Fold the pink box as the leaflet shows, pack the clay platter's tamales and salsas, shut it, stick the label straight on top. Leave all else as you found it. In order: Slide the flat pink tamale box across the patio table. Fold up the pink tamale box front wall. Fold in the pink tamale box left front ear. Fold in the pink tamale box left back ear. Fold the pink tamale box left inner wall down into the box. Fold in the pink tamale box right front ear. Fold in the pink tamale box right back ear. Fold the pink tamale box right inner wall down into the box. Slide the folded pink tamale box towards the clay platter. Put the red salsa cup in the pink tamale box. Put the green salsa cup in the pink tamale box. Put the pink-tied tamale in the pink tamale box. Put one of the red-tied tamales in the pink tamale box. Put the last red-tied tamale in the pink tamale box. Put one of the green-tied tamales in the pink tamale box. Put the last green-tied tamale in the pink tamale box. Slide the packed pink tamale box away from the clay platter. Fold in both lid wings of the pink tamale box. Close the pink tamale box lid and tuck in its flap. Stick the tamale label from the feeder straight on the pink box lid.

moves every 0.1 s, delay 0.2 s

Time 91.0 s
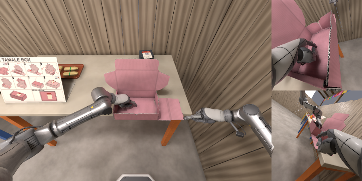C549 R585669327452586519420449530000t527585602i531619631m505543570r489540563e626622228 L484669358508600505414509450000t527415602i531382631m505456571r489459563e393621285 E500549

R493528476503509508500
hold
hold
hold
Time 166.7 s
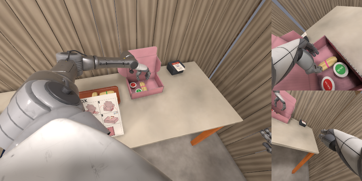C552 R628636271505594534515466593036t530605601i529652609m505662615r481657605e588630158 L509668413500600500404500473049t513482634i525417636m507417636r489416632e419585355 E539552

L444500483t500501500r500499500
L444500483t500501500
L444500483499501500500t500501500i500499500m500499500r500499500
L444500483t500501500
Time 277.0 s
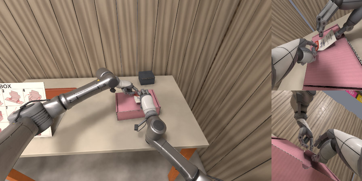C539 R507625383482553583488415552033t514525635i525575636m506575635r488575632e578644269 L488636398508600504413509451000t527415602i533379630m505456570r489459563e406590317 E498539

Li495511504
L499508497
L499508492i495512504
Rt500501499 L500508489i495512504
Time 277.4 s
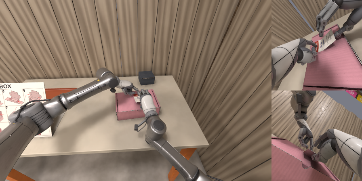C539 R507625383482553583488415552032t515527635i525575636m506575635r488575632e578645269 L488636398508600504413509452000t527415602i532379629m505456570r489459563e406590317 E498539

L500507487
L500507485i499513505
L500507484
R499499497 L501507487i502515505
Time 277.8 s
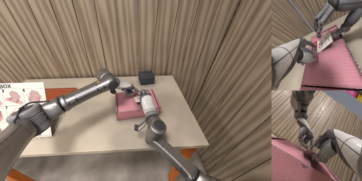C540 R507625383482553583488415552031t515527634i525575636m506575635r488575632e578644268 L489636394508600504414509450000t527415602i525377629m505456570r489459563e404592315 E498539

R500499495 Li503517506
R501499494 L500507495i504517506
R502500494 Li504517506
R501500495t500500501e504500499 Li504517505
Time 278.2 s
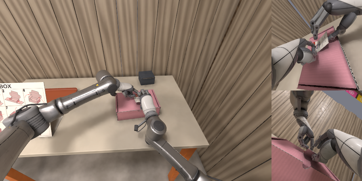C540 R507625382482553583488415552031t515527634i525575636m506575635r488575632e579645268 L489636391508600505414509450000t527415602i526379630m505456570r489459563e403592314 E498539

Rt500499500 Li504517505
Rt500499500 Li504517505
Li505517505
hold
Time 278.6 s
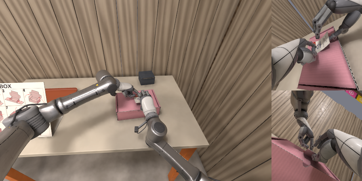C540 R508625380482553583488415552032t515527634i525575636m506575635r488575632e579645267 L489635391508600505414509450000t527415602i527380631m505456570r489459563e403592314 E498539

R501499495 Li505518505
R503498488 Li505518504
R511495480 Li505518504
R522489476500499500500
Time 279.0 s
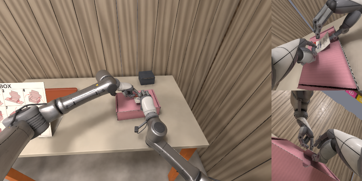C540 R508625378482553583488415552032t515526634i525575636m506575635r488575632e580645266 L489635391508600505414509450000t527415602i530381631m505456570r489459563e403592314 E498539

R535486482499497500500t500498500i500503499m500503500r500503500e542490490
R546486495496493499500e560477503
R552488510494490498500t500497500i500503500m500503500r500503500e571464513
R553490519493487497500t499496500i500503500m500503500r500504500e573453518 Li501515504
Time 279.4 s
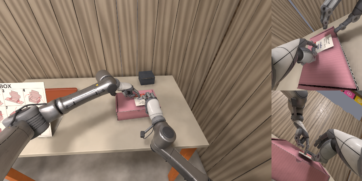C539 R518621372480554582487416553034t514525634i525576635m506576635r488576632e597641262 L489635391508600505414509450000t527415602i533383631m505456570r489459563e403593315 E498539

R552492523493486496500i500503500m500503500e570445519
R552492523493486496500t499495500i500505500m500504500r500505500e563440517
R552491523492487497500t500498500i500503500r500502500 Li501514504
R552491523492487497500t499495500i500505500m500505500r500505500 Li500514504
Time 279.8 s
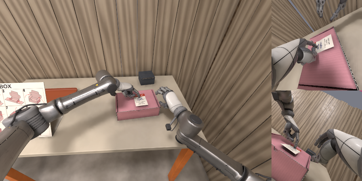C539 R542617380467564569470423557044t514521634i525581635m506581635r488581632e625620269 L489635391508600505414509450000t527415602i533383631m505456570r489459563e402592314 E498539

R541493519494489498500 L500509493i500513504e503496503
R522495510 L500509487
L501509483i501512504
L501509481
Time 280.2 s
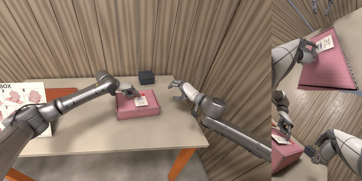C540 R557615387460570559460429558052t513517634i525585635m506585635r488586632e637600273 L489635390508600505414509450000t527415602i531383632m505456570r489459563e401592314 E498539

L502508480
R499500499 L502508480i503513504
L502508481
L501507481i503512503
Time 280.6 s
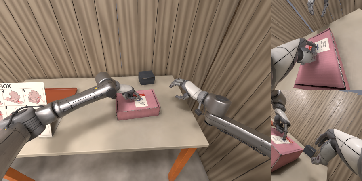C540 R558615387460570558460429558053t513516634i525585635m506586635r488586632e637600272 L490635384508600505414509450000t527415602i530382632m505456570r489459563e399594311 E498539

L501507481
L501507481i503512503
L501507481
L501507481
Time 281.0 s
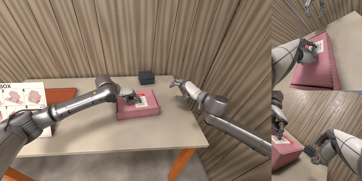C540 R558615387460570558460429558053t513516634i525585635m506586635r488586632e637601272 L491635378507600504414509450000t527415602i531382632m505456570r489459563e397596309 E498539

L501506484
hold
Li501510502
hold
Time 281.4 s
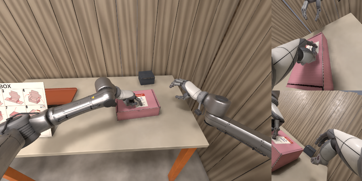C540 R558615387460570558460429558053t513516634i525585635m506586635r488586632e637601272 L492635372507600504414508450000t527415602i532383632m505456570r489459563e395597308 E498539

Li501509502
Li501510503
hold
R498499499 Li500511503
Li500510503
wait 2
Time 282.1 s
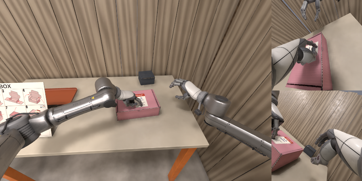C540 R557615387460570558460429558053t513516634i525585635m506586635r488586632e637601273 L492635372507600504414508450000t527415602i531383631m505456570r489459563e395597308 E498539

L497506506
L496506515
L495507521i498509503
L494507523i497508503
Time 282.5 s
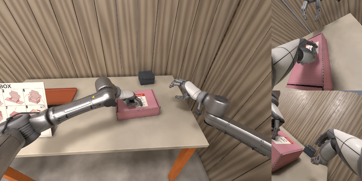C539 R557615388460570559460429558053t513516634i525585635m506586635r488586632e637601273 L492635375507600504413508451000t527415602i536385631m505456570r489459563e396596309 E498539

L493507524
L493507524i494507503
L493507523
L494507523i491507503
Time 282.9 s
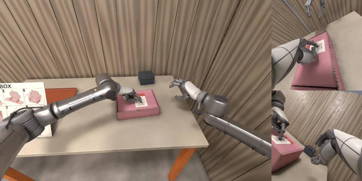C539 R557615388460570559460429558053t513516634i525585635m506586635r488586632e637601273 L490635385508600503413508452000t527415602i538383631m505456570r489459563e399593313 E498539

L494507523
R499500500 L493507523i491508503
L493507524i491509504
L494507522i491510504
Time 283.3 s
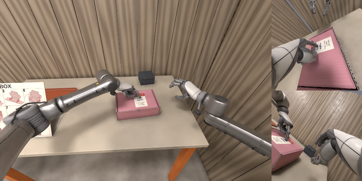C539 R557615388460570559460429558053t513516634i525585635m506586635r488586632e637601273 L489635394508600503413509452000t527415602i536381631m505456570r489459563e404591316 E498539

L495508514i490510504
L496508506i490509503
L496508501i490509503
Li491509503
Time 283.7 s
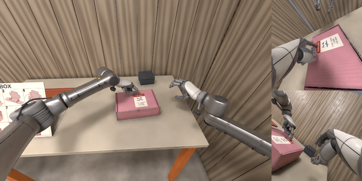C539 R557615388460570559460429558053t513516634i525585635m506586635r488586632e637601273 L488635400508600504413509452000t527415602i532380631m505456570r489459563e407589319 E498539

L496506501i492510503
L496494500
L494481498i495511503
L485472491500495502500
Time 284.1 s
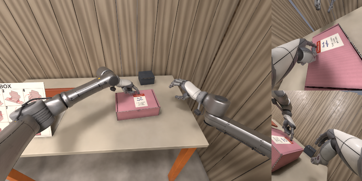C540 R557615387460570558460429558053t513516634i525585635m506586635r488586632e637601273 L487634400507600503413508452000t527415602i526383632m505456570r489459563e407588319 E498539

L474469481501492500500i504497499
L463475473501489499500i507492498
L457480470501488498500i506492498e454497473
L456484469501487498500
